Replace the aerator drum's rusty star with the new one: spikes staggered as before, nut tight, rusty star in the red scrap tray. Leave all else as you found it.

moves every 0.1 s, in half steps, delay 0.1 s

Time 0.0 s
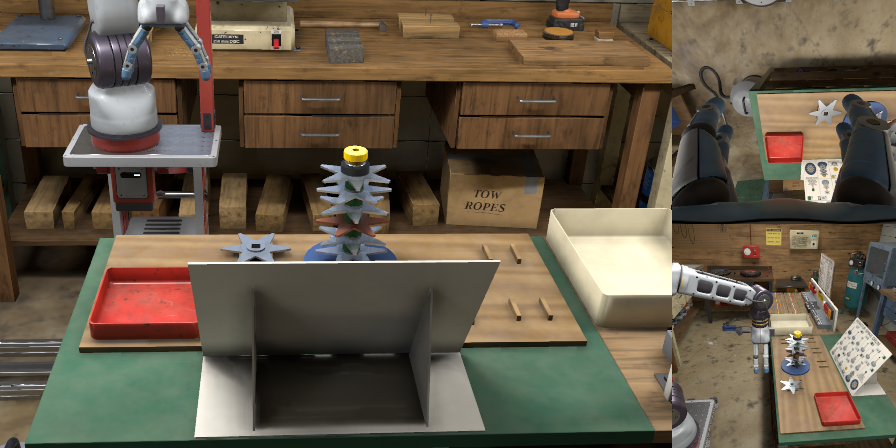C528 R423625645499600500600501507126t518426647i518574647m482574647r482426647e380539726

hold
B500502500
B500508500
B500516500
B500525500
B500533500
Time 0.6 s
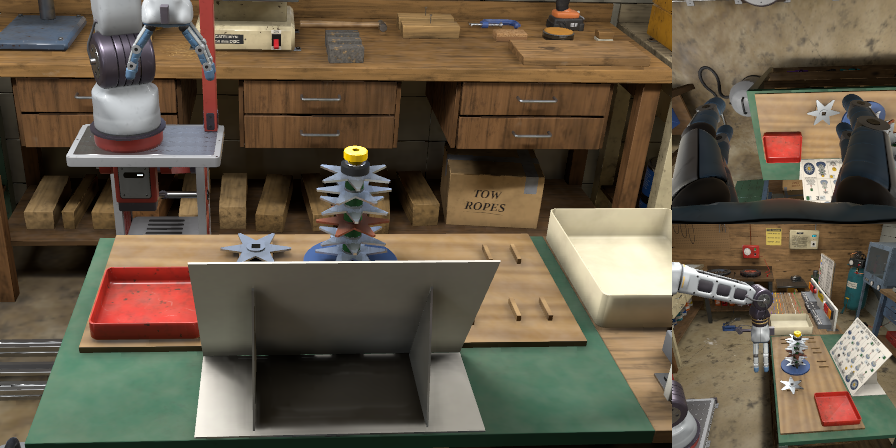C528 R426625646499600500600501507126t518426647i518574647m482574647r482426647e383539726

B500541500
B500548500
B500554500
B500560500
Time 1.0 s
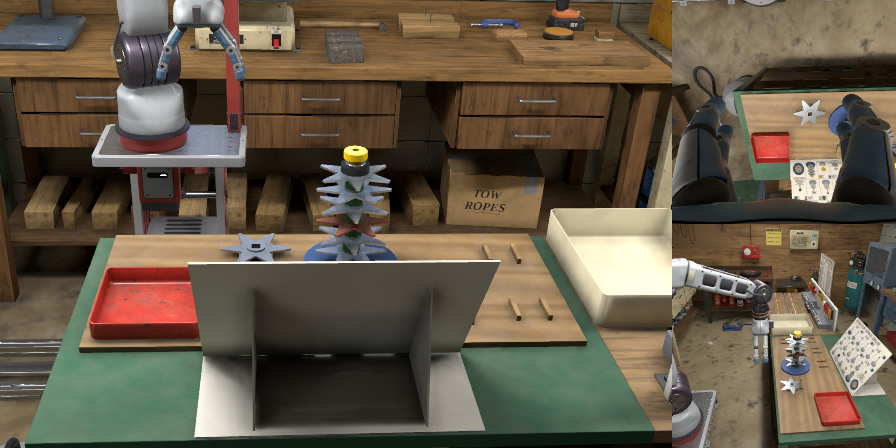C528 R441625647499600500600501507126t518426647i518574647m482574647r482426647e399539727

B500564500
B500568500
B499571500
B499574500
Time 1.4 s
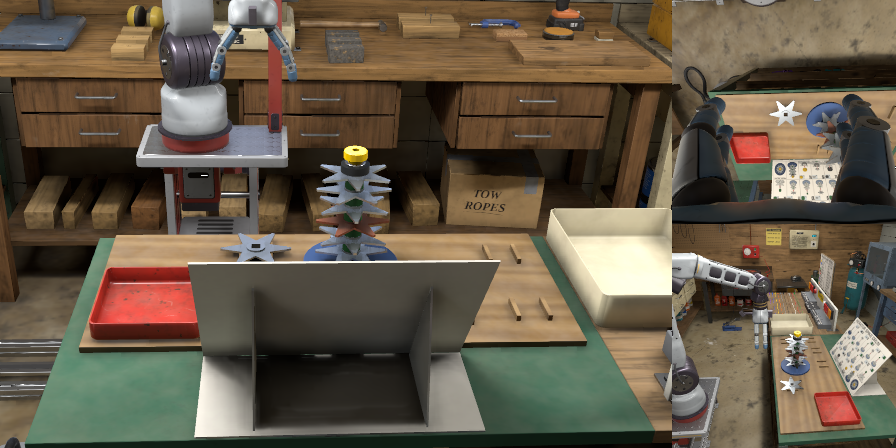C528 R467625648499600500600501507126t518426647i518574647m482574647r482426647e425539729

B500575501
B500575501
B500574500
B500573500
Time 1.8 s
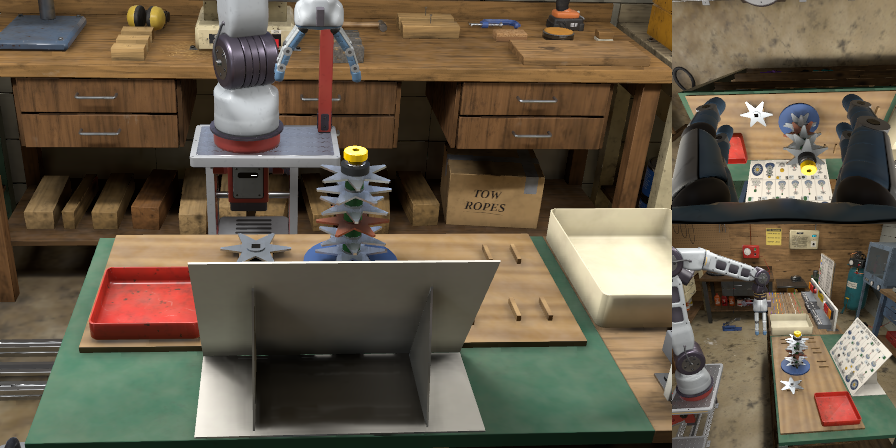C528 R498625651499600500600501507126t518426647i518574647m482574647r482426647e456539731

B500570500
B500567500
B500562500
B500557500
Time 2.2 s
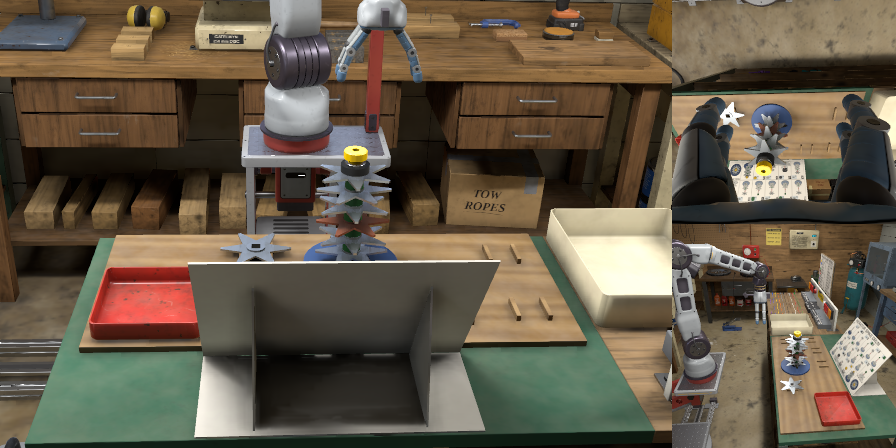C528 R527625652499600500600501507126t518426647i518574647m482574647r482426647e485539733

B500550500
B500544500
B500537500
B500529500
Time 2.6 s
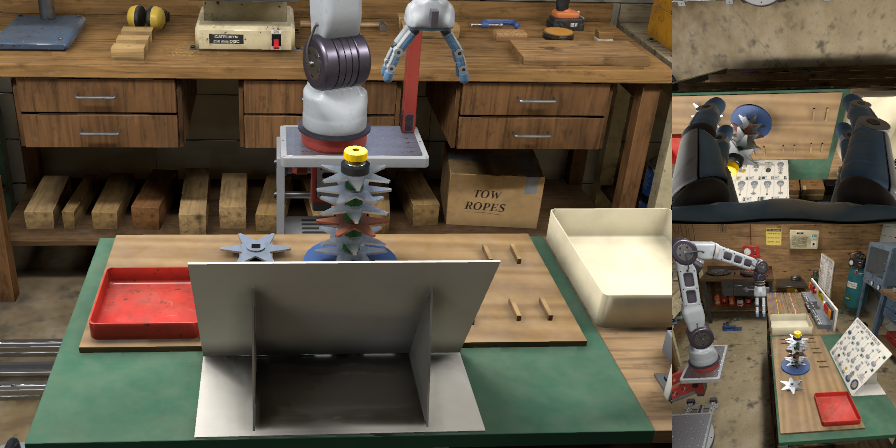C528 R549625654499600500600501507126t518426647i518574647m482574647r482426647e506539734

B500521500
B500512500
hold
hold
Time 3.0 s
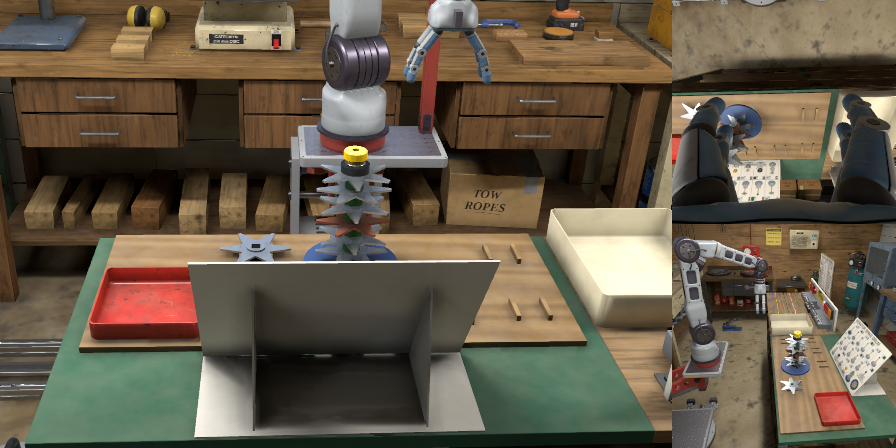C528 R559625654499600500600501507126t518426647i518574647m482574647r482426647e516539735

hold
hold
R497502492500518500500t500501500
R492502481500540500500t500504500i500496500m500496500r500504500
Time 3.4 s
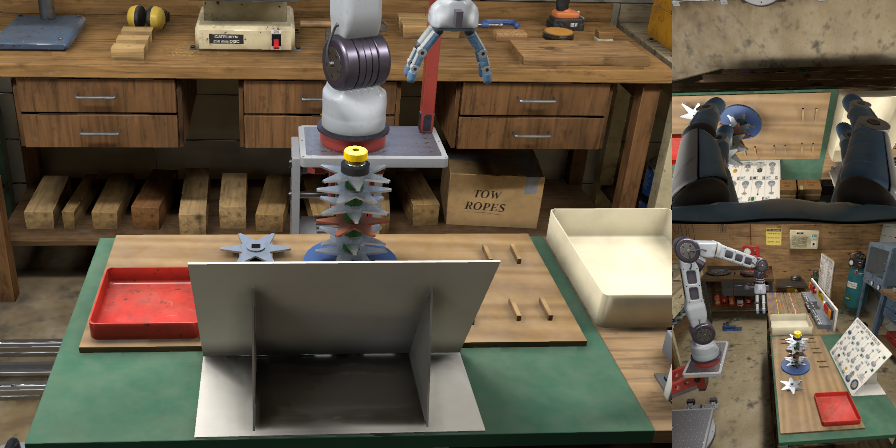C528 R558625654499600500600501507126t518426647i518574647m482574647r482426647e516539735

R488504467500566500500t500507500i500493500m500493500r500507500
R485504460500584500500t500510500i500490500m500490500r500510500
R482506455500596500500t500510500i500490500m500490500r500510500
R479504454500598500500t500508500i500489500m500489500r500511500
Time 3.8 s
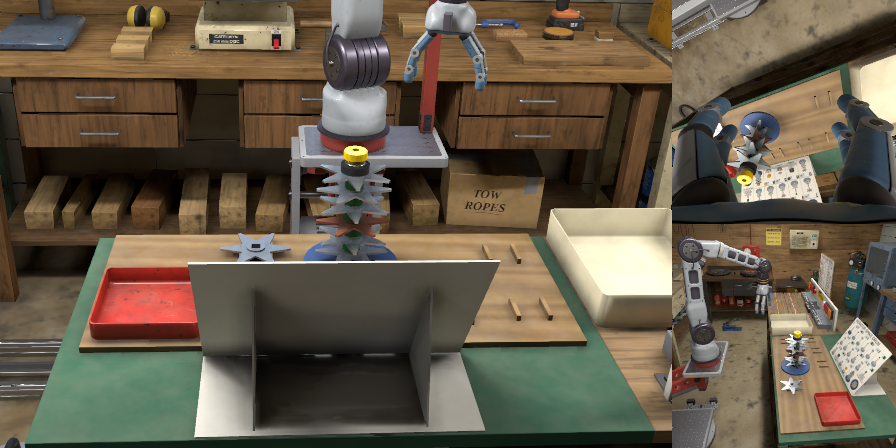C528 R556626649499600500594501465116t518434647i518566647m482566647r482434647e518539731

R479504454500598500500t500506500i500489500m500489500r500511500
R477506455500598500500t500505500i500489500m500489500r500511500
R474506455500598500500t500506500i500489500m500489500r500511500
R474506455500598500500t500507500i500489500m500489500r500511500
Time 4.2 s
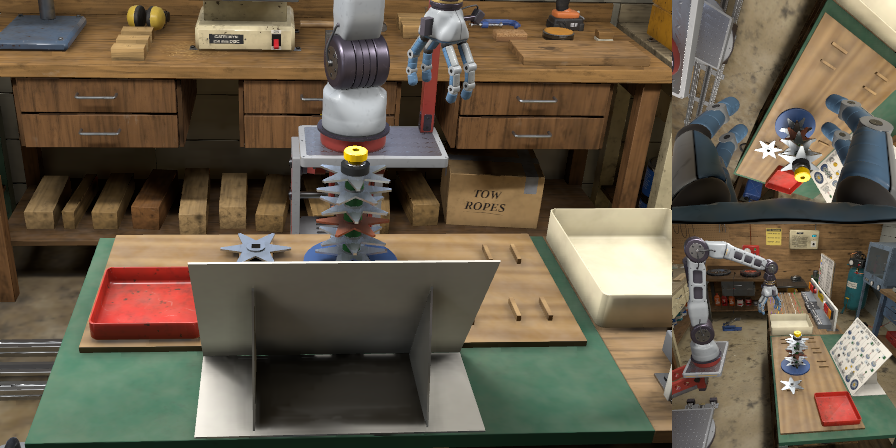C528 R552627639500600501549501413094t518443647i518553647m482553647r482447647e520539724

R473506456500598500500t500508500i500489500m500489500r500511500
R470506455500598500500t500508500i500489500m500489500r500511500
R468504456498598501500t500508500i500495500m500495500r500505500
R468506456498598501500t500508500i500495500m500495500r500505500
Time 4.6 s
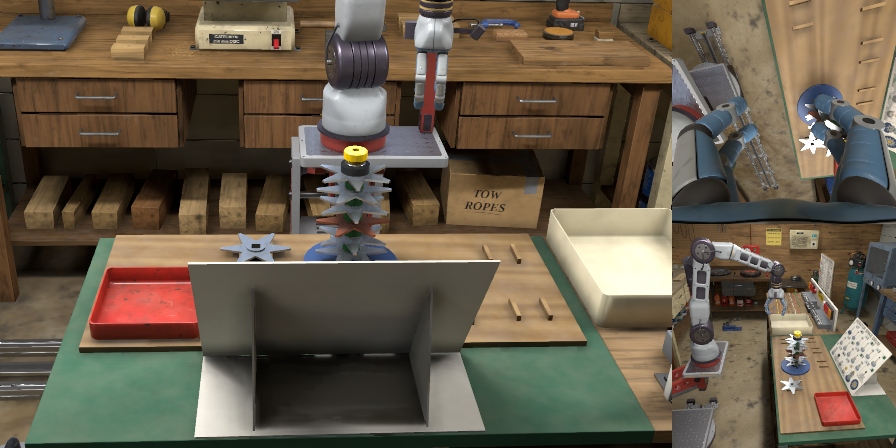C528 R546628630501600501481501402072t518452647i518540647m482540647r482460647e521540717

R467506457500600500500t500509500i500496500m500496500r500504500
R466506456500600500500t500504500
R463504460500598500500t500505500
R462504461500598500500t500503499i500495499m500495499r500505499
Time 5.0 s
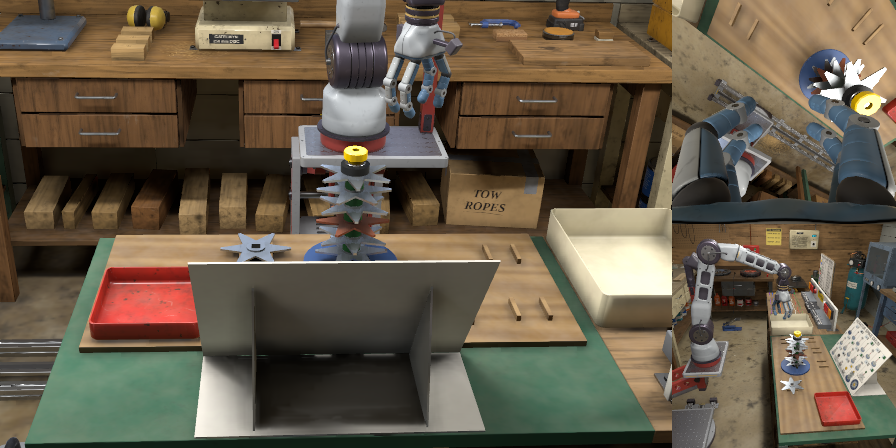C528 R540629621501600500422501438057t518462647i518535647m482535647r482465647e521542710

R461506459500598500500t500509498i500487497m500487497r500513497
R459506457501598502500t500502500i500500499m500500499r500500499
R457506461501598502500i500504501m500504501r500496501
R456506462500598500500
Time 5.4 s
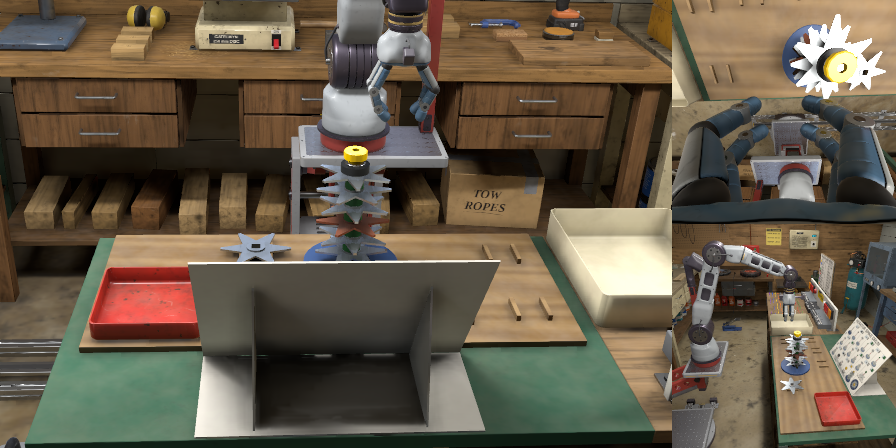C528 R531630612501600500400501503042t518468646i518527645m482527645r482473645e520544703

R456504462498598501500i500503501m500503501r500497501
R453506462500598500500r500499500
R452504465500598500500
R453506466500594500500
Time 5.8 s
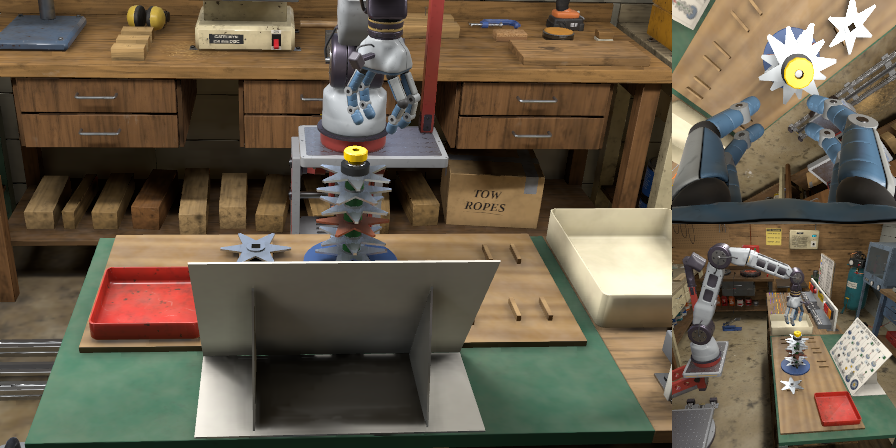C528 R522631604500600500426500567051t518466647i518534647m482534647r482466647e518546696

R463504474501576502500
R472504480501556502500
R485502488500532500500
R491500494500516500500
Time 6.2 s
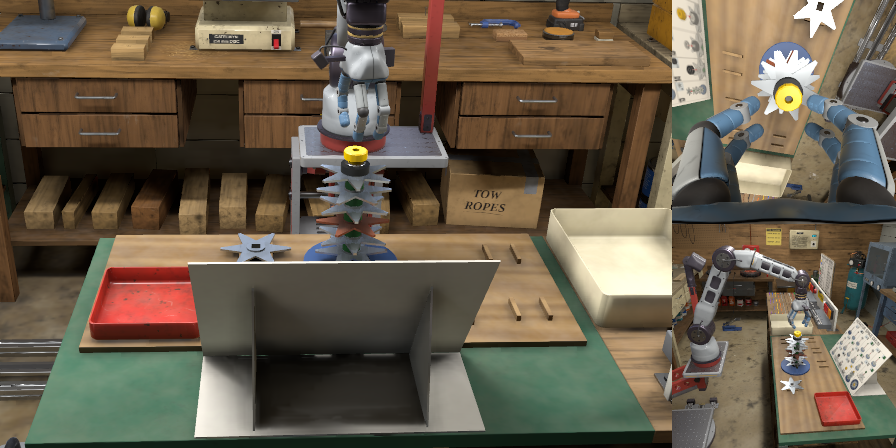C528 R514632599500600500472500596051t518466647i518534647m482534647r482466647e516548690

R496500498500508500500
hold
hold
R500500500
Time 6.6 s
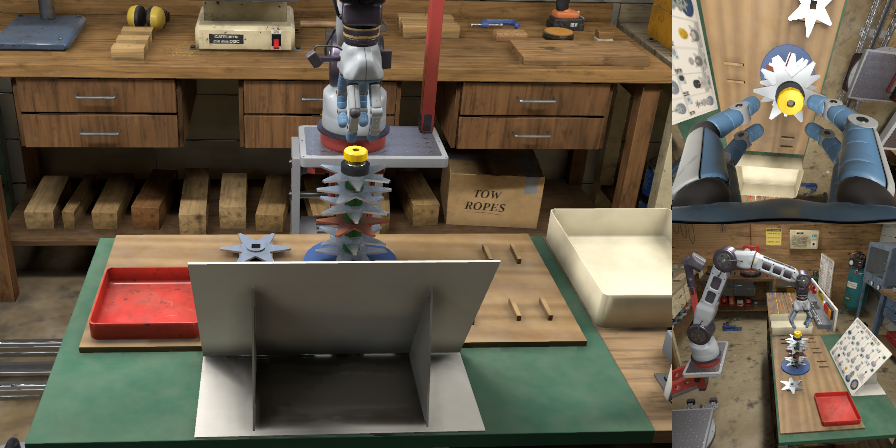C528 R513632598500600500481500598051t518466647i518534647m482534647r482466647e515549690

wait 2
R499514506t500504500i500496500m500496500r500504500
R499530513t500505500i500495500m500495500r500505500
R500542514t500505500i500495500m500495500r500505500
R501546512t500504499i500494499m500494499r500505499
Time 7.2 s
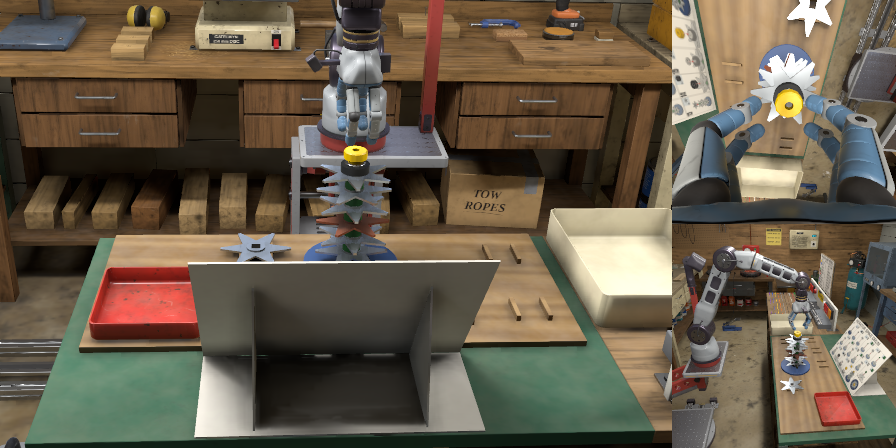C528 R513635599500600500480500598046t518469647i518531647m482531647r482469647e515548690

R500544507t500511497i500484496m500484496r500516496
R501534504t500502499i500497499m500497499r500503499
R500522500t500498501i500503501m500503501r500498501
R500512500i500508502r500493502
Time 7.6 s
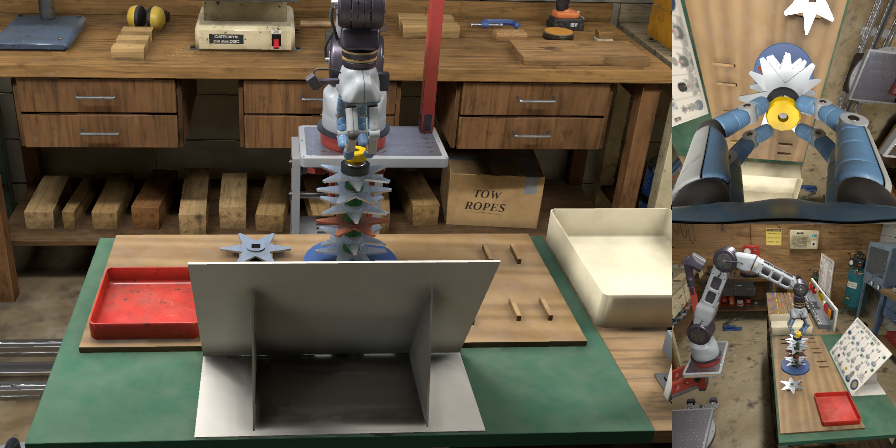C528 R513644601500600500480500598026t518477645i518520645m482520645r482479645e515549689

R500506500
Ri500502500
R500502500
Rt500504500i500496500m500496500r500504500
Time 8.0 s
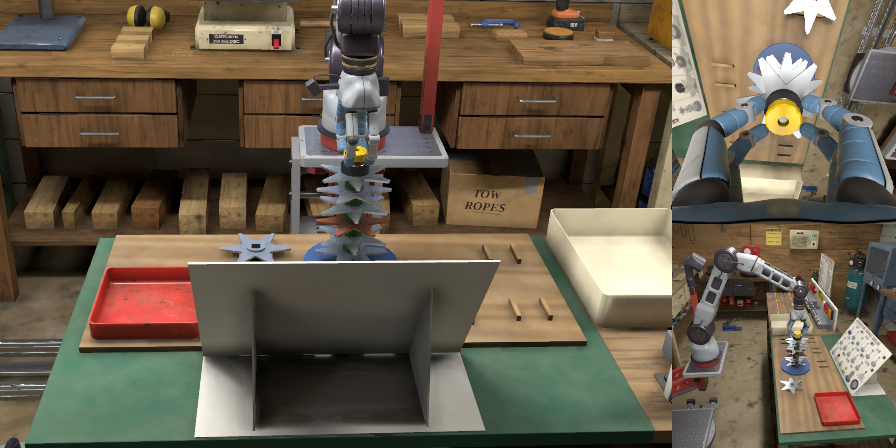C528 R513645600500600500480500598039t518472647i518528647m482527647r482472647e515549688

Rt500507500i500492500m500492500r500507500
Rt500510500i500489500m500489500r500510500
Rt500508500i500492500m500496500r500508500
Rt500509497i500488496m500488496r500512496
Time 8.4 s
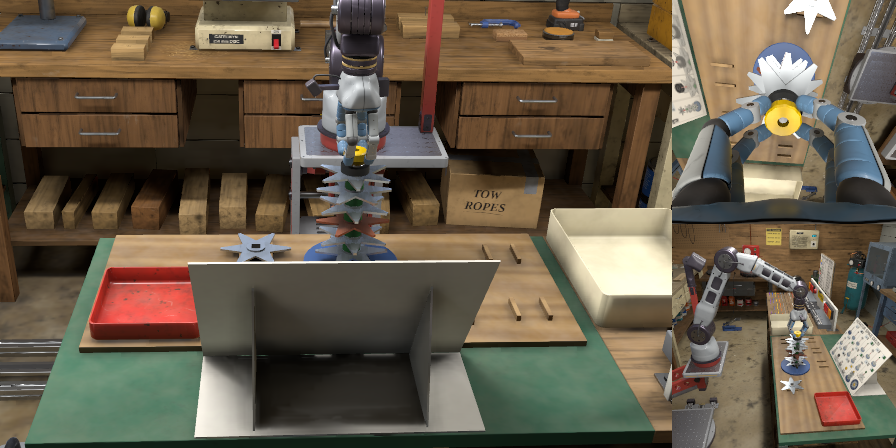C528 R513645601500600500480500598024t518480647i518520647m482519647r482479647e515549688

Rt500519492i500474488m500474488r500526488
Rt500528485i500462477m500462477r500538478
Ri500465479
Ri500466480m500465479r500534480
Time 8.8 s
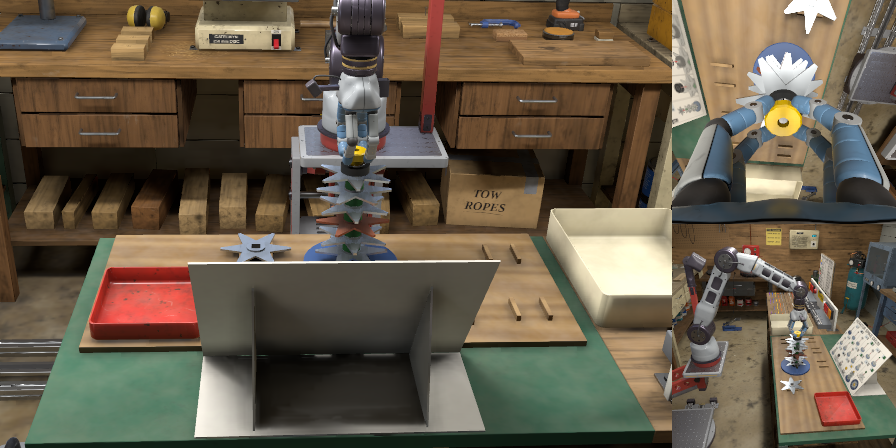C528 R513646601500600500480500598016t519483646i518516645m482515645r482484645e515549688

Rm500466480r500533481
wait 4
R498494501
hold
hold
hold
R498494501500494500500
R498494501498452501500
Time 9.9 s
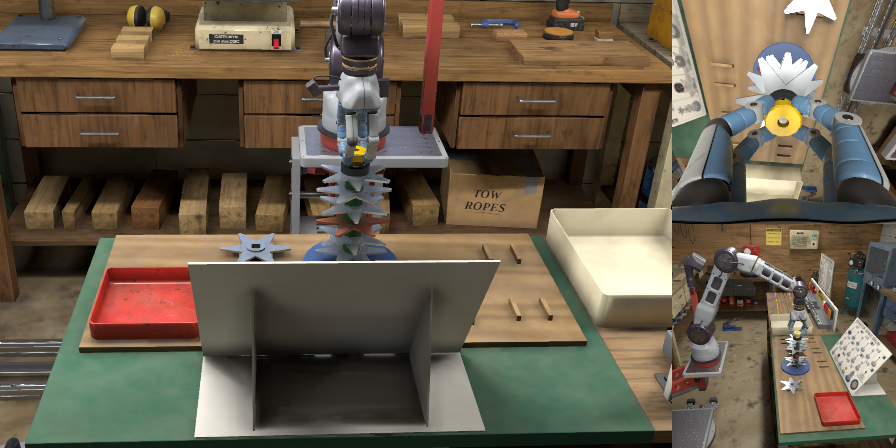C528 R513646601500600500480500598016t520483645i518516645m482515645r482484645e515549688

R497494499498404501500
R497494499498378501500
R499494498500374500500
R499494498500372500500
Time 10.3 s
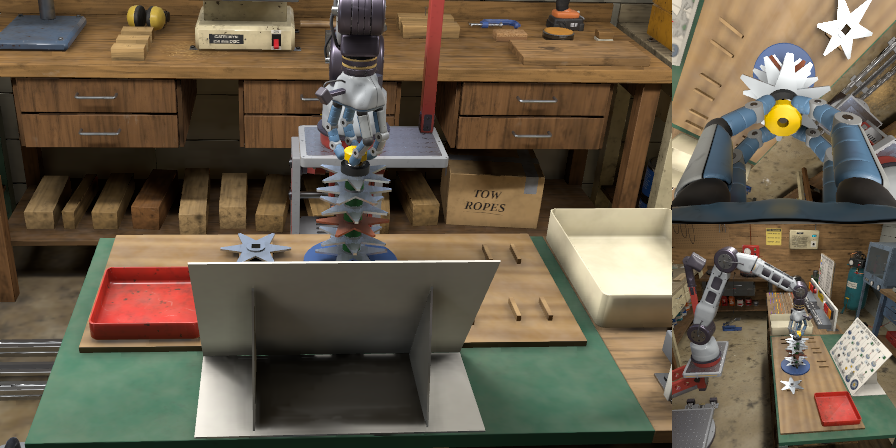C528 R513646601500600500424500565016t520484645i518516645m482514645r482484645e515549689

R500494500498372501500
R500494500498372501500
R500494500498374501500
R500494500500374500500t497525487i501466481m501467481r501533482
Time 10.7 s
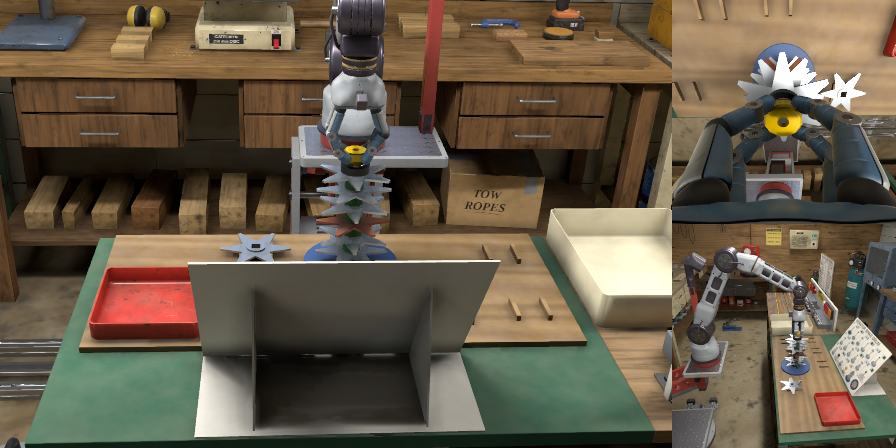C528 R513646600500600500402500481016t520484645i518516645m482514645r482485645e515549688

R500494500500374500500i501466481m501467481r501533482
R501494502500374500500i501466480m501467480r501532481
R501494502500374500500i501466480m501467480r502532481
R501494502500374500500i502466480m502466480r502532482
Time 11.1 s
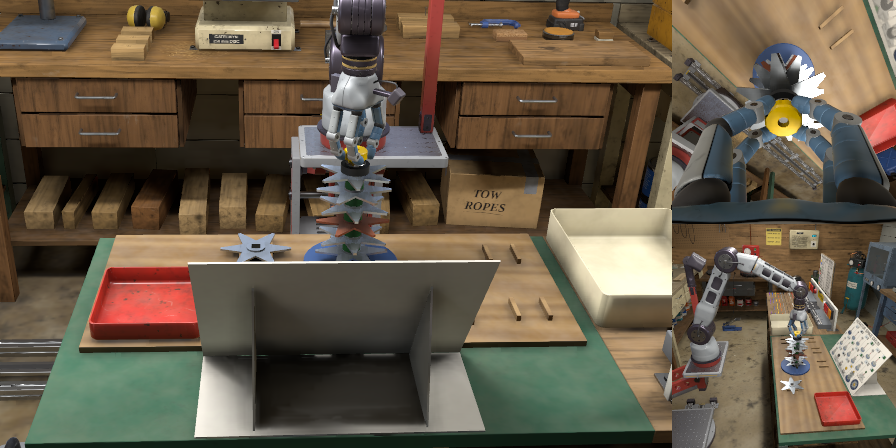C528 R513646600500600500454500411016t520484645i518516645m482515645r482485645e515549688

R499494503500372500500i502466480m502466480r502532482
R499494503500372500500i502466480m502466480r502532482
R499494503500374500500i502466480m502466480r502532482
R499494503500374500500i502466480m502466480r502532482
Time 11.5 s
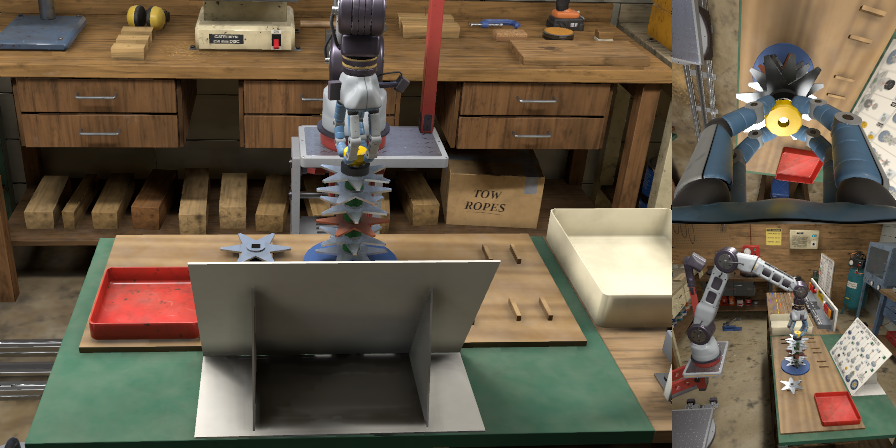C528 R513646600500600500551500414016t520484645i518516645m482515645r482485645e515549688

R499494503500374500500i502466480m502466480r502532482
R499494503500374500500i502466480m502466480r502532482
R499494503500374500500i502466480m502466480r502532482
R498494504500374500500t498525486i502466480m502466480r502532482
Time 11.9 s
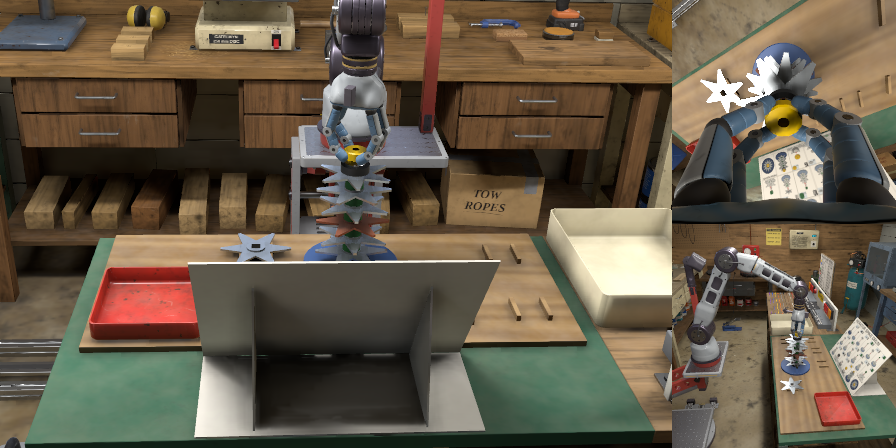C528 R513646600500600500597500475016t520484645i518516645m482515645r482485645e515549688

R498494504498374501500i502466480m502466480r502532482
R498494504498372501500i502466480m502466480r502532482
R498494504500372500500t499519491i502473487m502473487r502525488
R497494502501374502500t499507498i501490497m501490497r501509497
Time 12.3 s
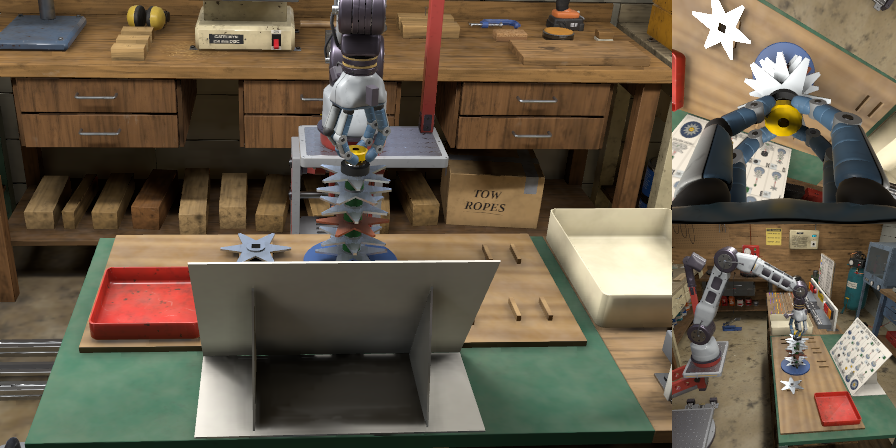C528 R513645600500600500573500569016t520484645i518516645m482515645r482485645e515549689

R497494502498382501500t500499500i500500501m500501500r500501500
R497494502498424501500i500500499r500500499
R498496501500470500500t500500499i500500499r500500499
Rt500499499i500500499m500500499r500501499
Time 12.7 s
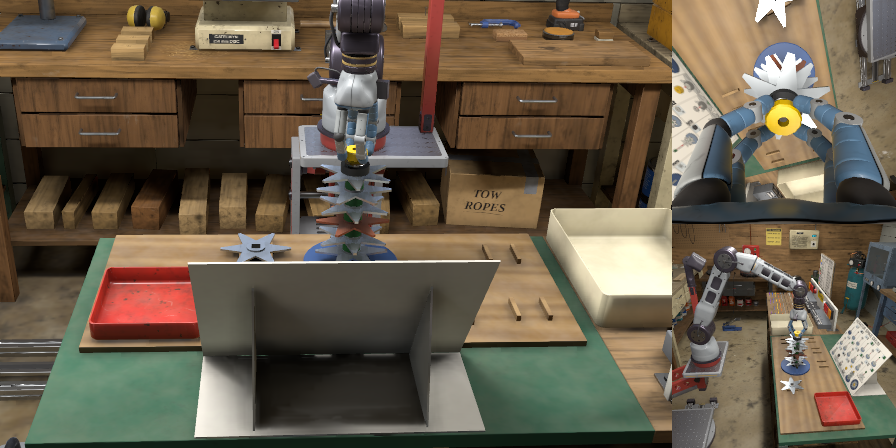C528 R513645600500600500525500597020t520482646i518518646m482518646r482482646e515549689

R498500501t500497499i500502499m500501499r500499499
Rt499493501i500506500m500507500r500495500
Rt499493501i500508500m500509500r500493500
R500500500500502500500i500506501m500508501r500493501
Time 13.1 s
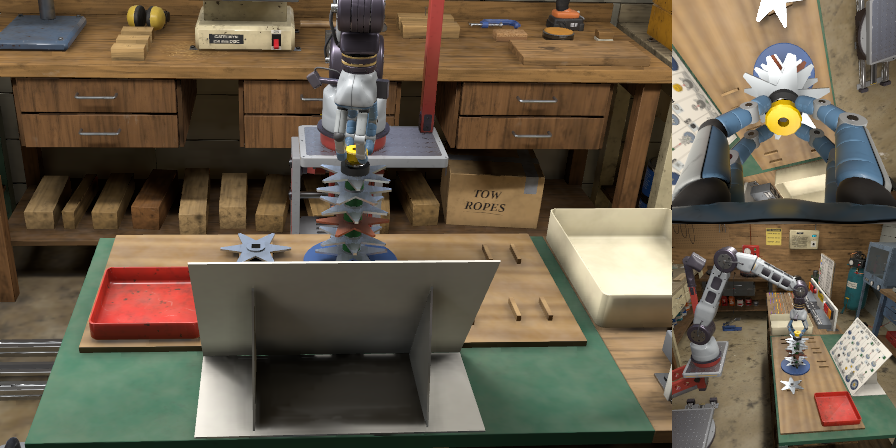C528 R513645601500600500525500597028t519477645i518522645m482521646r482479645e515549689

R500500500500540500500t499498501i500503501m500503501r500496501
R500500500500588500500r500499501
R500500500500618500500
R500500500502624499500
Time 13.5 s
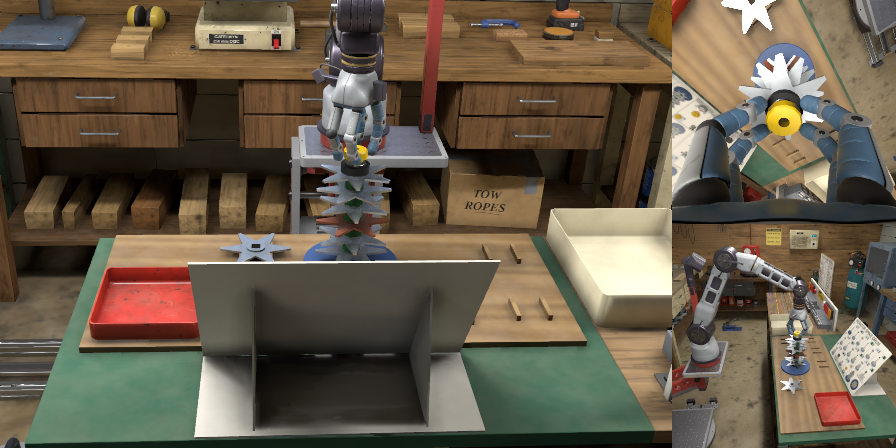C528 R513645600500600500561500580036t518474647i518526646m482526647r482474646e515549689

R500500500502626499500
R500500500502626499500
R500500500500626500500
R500500500500626500500
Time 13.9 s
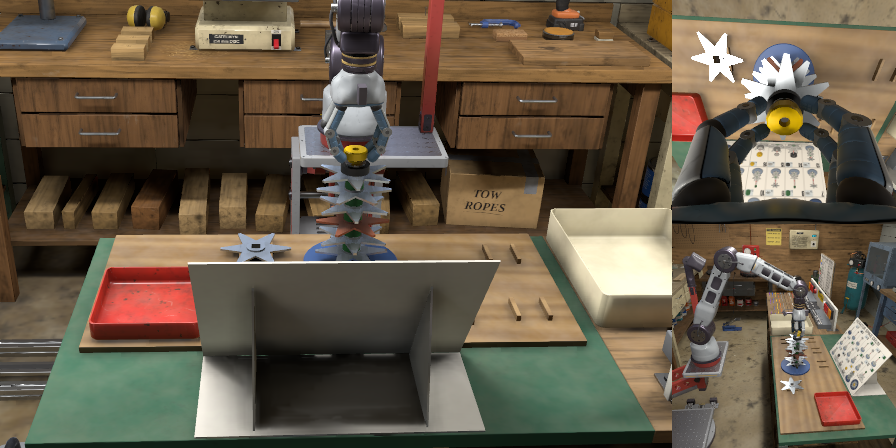C528 R513645601500600500600500503036t518474647i518526646m482526647r482474646e515549689

R500500500500626500500
R500500500502626499500
R500500500502628499500
R500500500500628500500
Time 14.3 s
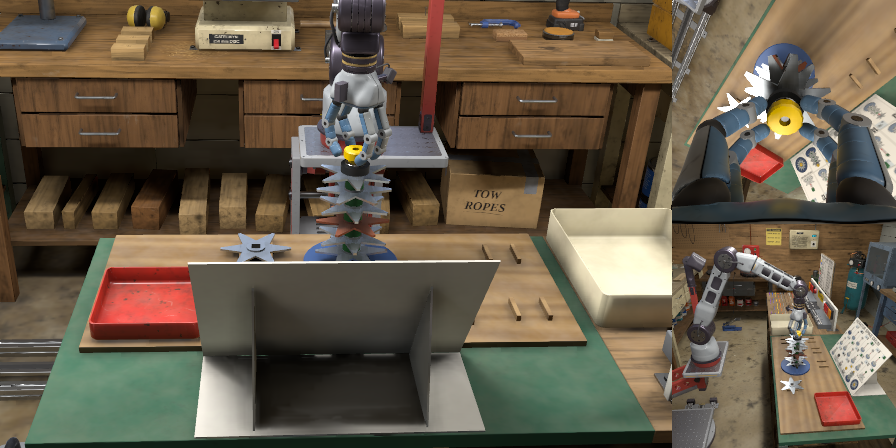C528 R513645600500600500564500423036t518474647i518526646m482526647r482474646e515549689

R500500500500626500500
R500500500499626498500
R500500500499626498500
R501500502500626500500
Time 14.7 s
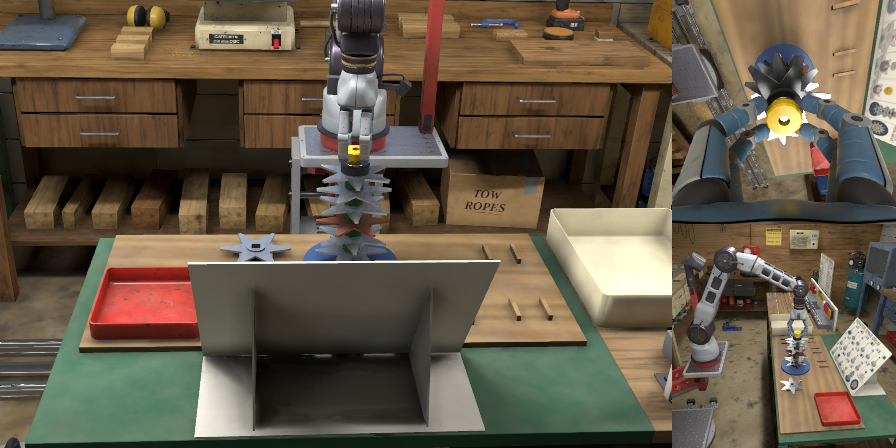C528 R513645600500600500480500402036t518474647i518526646m482526647r482474646e515549689

R500500500502626499500
R500500500502626499500
R500500500500626500500
R500500500500626500500
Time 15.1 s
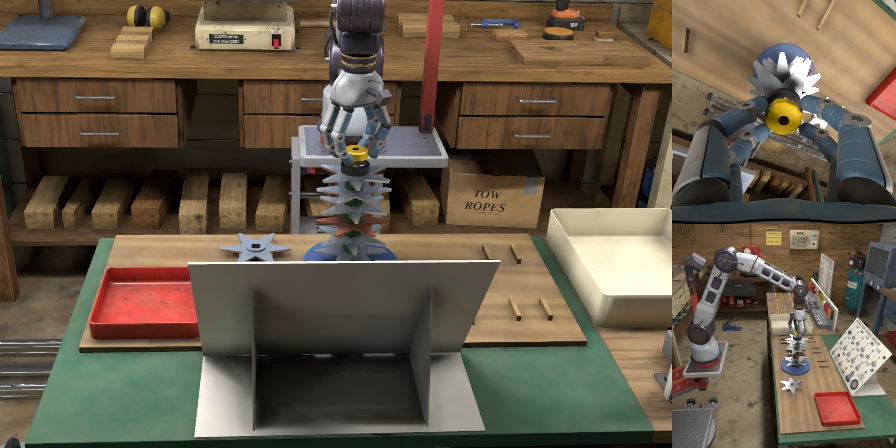C528 R513645601500600500411500455036t518474647i518526646m482526647r482474646e515549689

R500500500500626500500
R500500500500626500500
R500500500500626500500
R500500500502626499500t500501500m500499500r500501500
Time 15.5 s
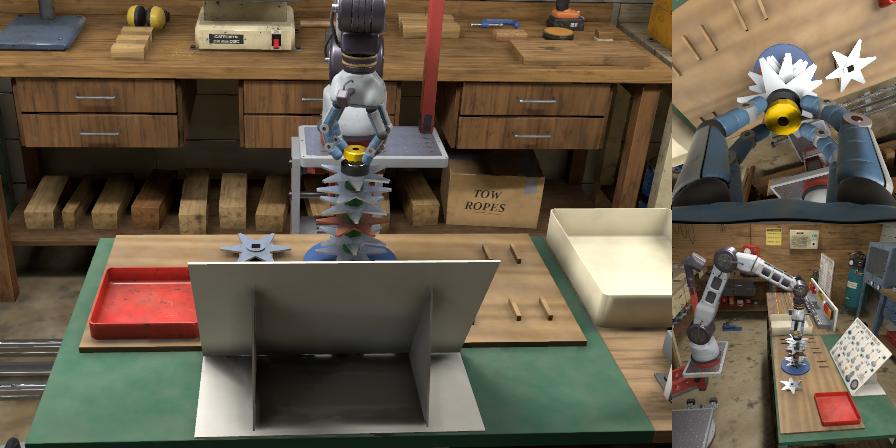C528 R513645601500600500409500541036t518474647i518526646m482526647r482474646e515549689

R500500500502626499500t500505500i500496500m500495500r500504500
R500500500500624500500t500505500i500493500r500508500
R500500500500586500500t500505500i500490500m500495500r500505500
R500500500500538500500t500505500i500496500m500495500r500501500
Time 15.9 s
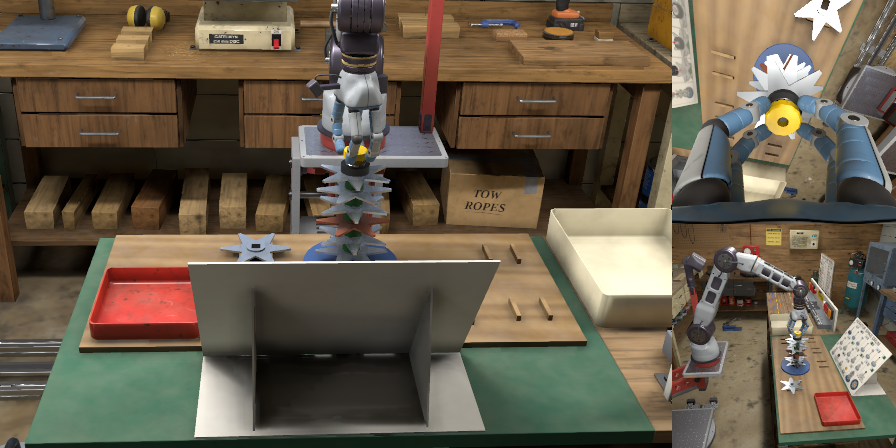C528 R513645601500600500473500596027t518479647i518522646m482522647r482478647e515549689

Rt500501500i500501500m500495500r500498500
Rt500504499i500495499m500495499r500506499
Rt500515494i500479492m500480492r500524491
Rt500525488i500465482m500467482r500537481
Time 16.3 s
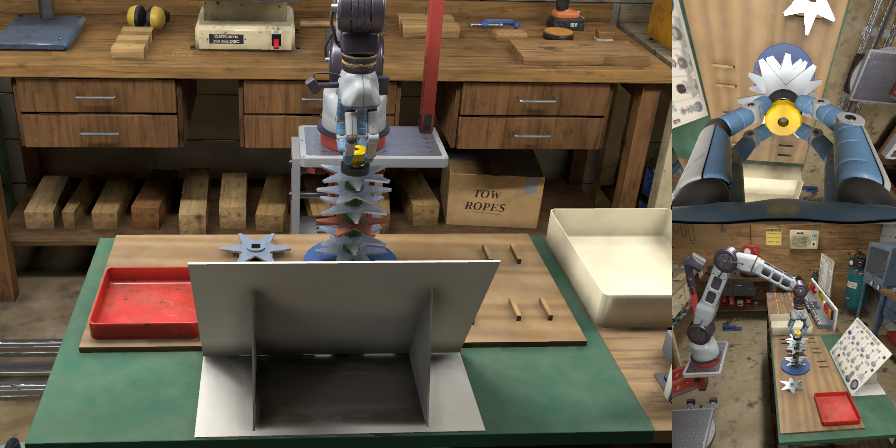C528 R513645600500600500481500598023t518480647i518519646m482519647r482479647e515549689

Rt500528486i500463479m500462478r500540477
R501502502t500525488i500468482m500464480r500538479
Rt499521490m500466482r500536481
Rt498516492i500472485m500469484r500534483
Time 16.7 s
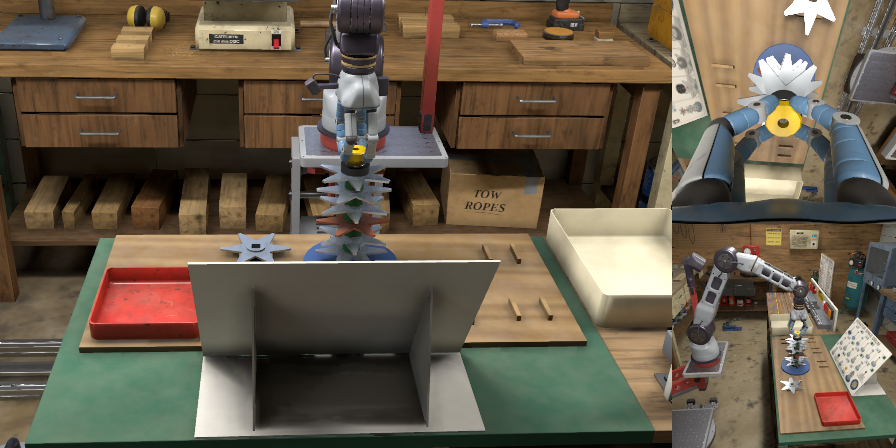C528 R513645601500600500480500598009t521488644i518514645m482517646r482481646e515549689

Rt498514493i500474487m500471486r500532485
Rt498513493i500476488m500473487r500530486
R502500499500482500500t498512494i500478489m500475488r500528487
R502500499500436500500r500528488
R503500501498394501500
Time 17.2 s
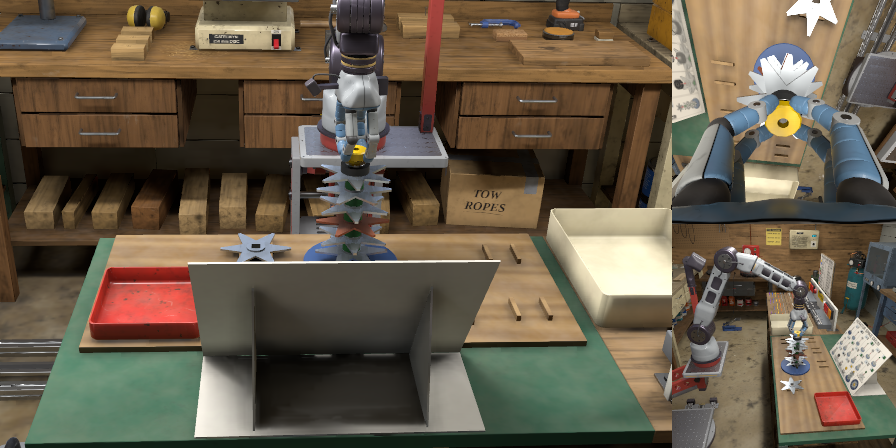C528 R513645600500600500471500596010t521488644i518514645m482517646r482480646e515549689

R501500502498376501500t498511495
R501500502498372501500
R501500502500372500500
R502500503499372503500i500479490m500476489r500527488
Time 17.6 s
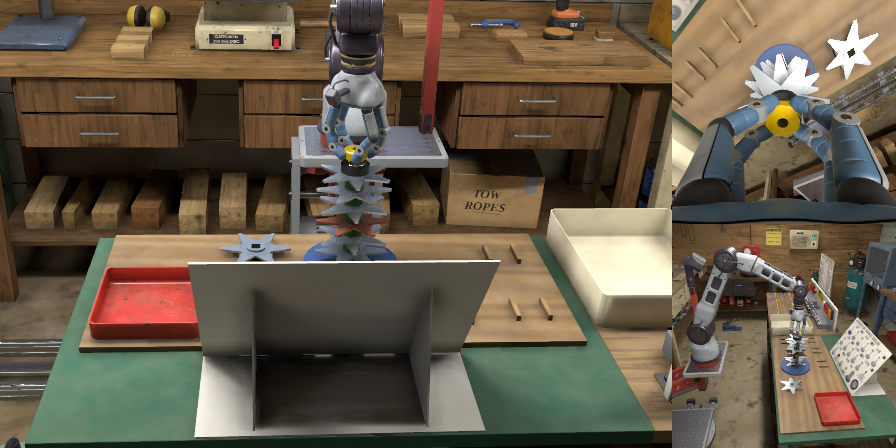C528 R513645600500600500409500541010t521487644i518514645m482517646r482480646e515549689

R502502503499372503500
R502502503500372500500
R502500503500372500500m500477490r500526489
R501500504500372500500
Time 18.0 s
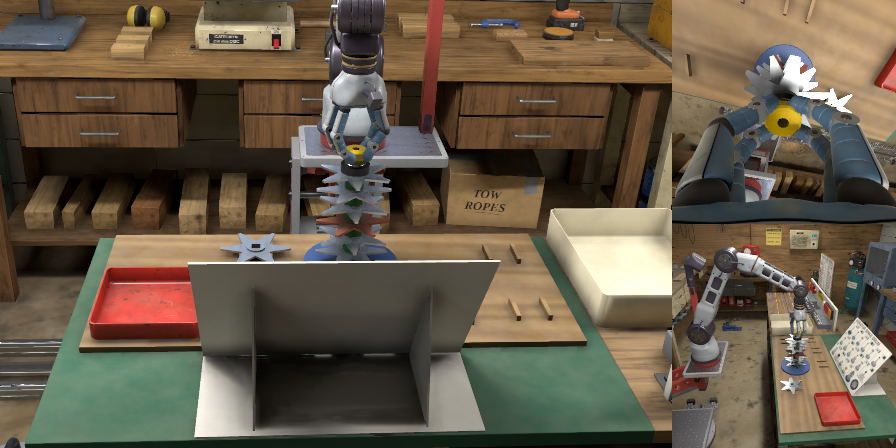C528 R513645600500600500411500454011t521487644i518514645m482517646r482480646e515549688

R501502504498372501500t498511495
R501502504500372500500i500479490
R498502504500372500500
R498502504500372500500
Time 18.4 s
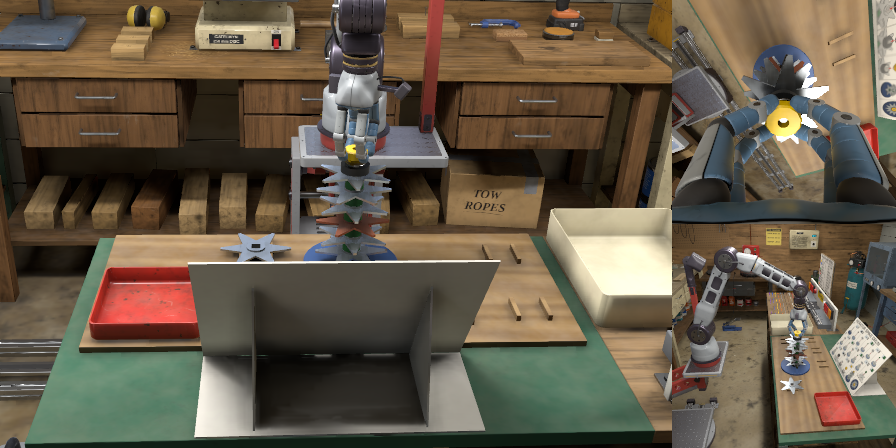C528 R513645600500600500492500400010t521488644i518514645m482518646r482480646e515549688

R498502504500372500500t498510495i500480491m500478490r500525489
R498502504500372500500
R497502502500372500500
R498502501500372500500
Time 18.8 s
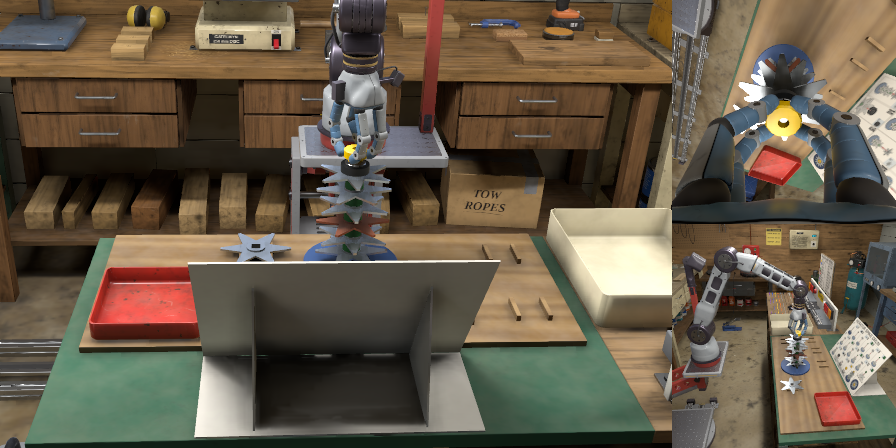C528 R513645600500600500565500424010t521488644i518515645m482518646r482481646e515549689

R498502501500372500500
R497502499500372500500i500479490m500476489r500526489
R497502499498372501500
R497502499498372501500
